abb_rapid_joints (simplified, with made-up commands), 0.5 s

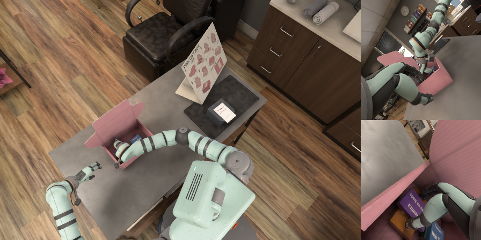R joints 78 11 -64 68 61 -103 99, 585 44 29, 0 -17 -98, 100 -1 0, 63, tips 13 1 105, 17 76 105, 3 76 105. L joints 46 54 -20 82 141 -88 -36, 538 217 129, 7 -42 -90, -15 89 -43, 40, tips 13 -13 105, 18 -65 105, 3 -65 105. Torso joints 238. Base. Camera 76 171 1252, 30 -35 -89, -70 -71 4
T_ROB_R: MoveAbsJ [78.2,11.0,-63.9,67.5,61.4,-103.2,98.8], v10, fine, tool0;
T_ROB_R: g_MoveTo 62.6;
T_ROB_R: Set_thumb [12.9,1.1,104.7];
T_ROB_R: Set_index [17.4,76.1,105.3];
T_ROB_R: Set_middle [3.1,76.4,105.1];
T_ROB_L: MoveAbsJ [46.4,53.6,-19.8,82.1,140.6,-87.6,-36.4], v10, fine, tool0;
T_ROB_L: g_MoveTo 39.6;
T_ROB_L: Set_thumb [12.6,-13.1,104.6];
T_ROB_L: Set_index [18.0,-65.3,105.3];
T_ROB_L: Set_middle [3.4,-65.2,105.5];
Set_torso [237.9];
Set_base [0.0,0.0,0.0];

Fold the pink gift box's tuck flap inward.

T_ROB_R: MoveAbsJ [83.3,14.1,-59.1,73.2,70.4,-113.7,101.8], v150, fine, tool0;
T_ROB_R: g_MoveTo 47.1;
T_ROB_R: Set_thumb [12.8,10.4,104.7];
T_ROB_R: Set_index [17.4,66.1,105.3];
T_ROB_R: Set_middle [3.1,65.8,105.1];
T_ROB_L: MoveAbsJ [46.5,53.6,-19.8,82.2,140.6,-87.6,-36.4], v10, fine, tool0;
T_ROB_L: Set_thumb [13.1,-12.5,104.6];
T_ROB_L: Set_index [17.9,-64.7,105.3];
T_ROB_L: Set_middle [3.5,-64.4,105.5];
Set_base [0.0,0.1,0.0];
